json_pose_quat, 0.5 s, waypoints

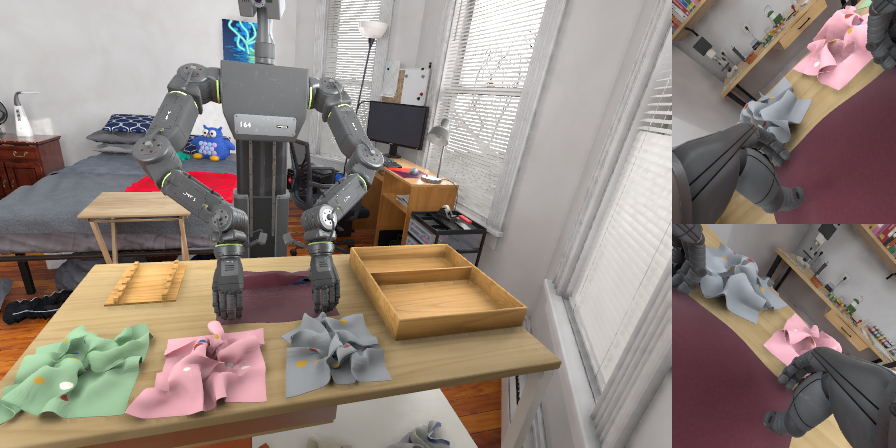R 606 -93 20, -5 0 -100, 100 0 -5, 36, tips 13 15 104, 18 63 105, 4 64 105, -10 64 102, -23 66 92. L 609 94 19, -5 1 -100, -100 0 5, 36, tips 13 -15 104, 18 -63 105, 3 -63 105, -10 -65 102, -23 -66 92. Base. Camera 1273 -71 499, -89 26 -37, 25 96 8
{"right": {"position": [0.606, -0.093, 0.020], "rotation": [0.020, -0.706, -0.708, 0.018], "gripper": 0.036, "thumb": [0.013, 0.015, 0.104], "index": [0.018, 0.063, 0.105], "middle": [0.004, 0.064, 0.105], "ring": [-0.010, 0.064, 0.102], "little": [-0.023, 0.066, 0.092]}, "left": {"position": [0.609, 0.094, 0.019], "rotation": [0.017, 0.706, -0.708, -0.022], "gripper": 0.036, "thumb": [0.013, -0.015, 0.104], "index": [0.018, -0.063, 0.105], "middle": [0.003, -0.063, 0.105], "ring": [-0.010, -0.065, 0.102], "little": [-0.023, -0.066, 0.092]}, "base": [0.000, 0.000, 0.000]}

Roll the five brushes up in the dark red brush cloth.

{"right": {"position": [0.606, -0.093, 0.012], "rotation": [0.019, -0.706, -0.708, 0.012], "index": [0.018, 0.064, 0.105]}, "left": {"position": [0.609, 0.094, 0.017], "index": [0.018, -0.064, 0.105], "middle": [0.003, -0.064, 0.105], "ring": [-0.010, -0.064, 0.102]}, "base": [0.000, 0.000, 0.001]}
